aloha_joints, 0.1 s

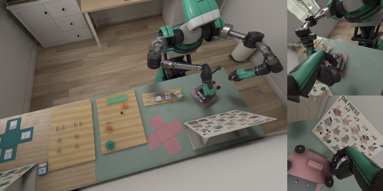R joints 121 37 -97 101 75 -70 59, 578 -56 121, -1 0 -100, 98 18 -1, 17, tips 14 31 124, 23 64 125, 6 62 124, -10 41 57, -21 41 52. L joints 116 34 -83 63 132 -104 -78, 541 143 197, -1 0 -100, 49 87 0, 34, tips 15 -22 124, 23 -71 126, 7 -71 125, -10 -40 66, -22 -39 59. Torso joints 173. Base. Camera 887 -566 1021, -43 8 -90, 25 97 -4
[2.026, 0.591, -1.451, 1.099, 2.306, -1.813, -1.360, 0.35, 0.015, -0.022, 0.124, 0.023, -0.071, 0.126, 0.007, -0.071, 0.125, -0.010, -0.040, 0.066, -0.022, -0.039, 0.059, 2.117, 0.641, -1.692, 1.771, 1.316, -1.226, 1.022, 0.18, 0.014, 0.031, 0.124, 0.023, 0.064, 0.125, 0.006, 0.062, 0.124, -0.010, 0.041, 0.057, -0.021, 0.041, 0.052, 0.173, 0.000, 0.000, 0.000]

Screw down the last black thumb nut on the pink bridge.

[2.026, 0.590, -1.451, 1.097, 2.306, -1.814, -1.362, 0.35, 0.015, -0.022, 0.124, 0.023, -0.071, 0.126, 0.006, -0.072, 0.125, -0.010, -0.040, 0.066, -0.021, -0.039, 0.059, 2.159, 0.489, -1.740, 1.707, 1.255, -1.491, 1.517, 0.02, 0.018, 0.043, 0.120, 0.022, 0.057, 0.123, 0.005, 0.058, 0.122, -0.010, 0.042, 0.056, -0.021, 0.041, 0.051, 0.173, 0.000, 0.000, 0.000]
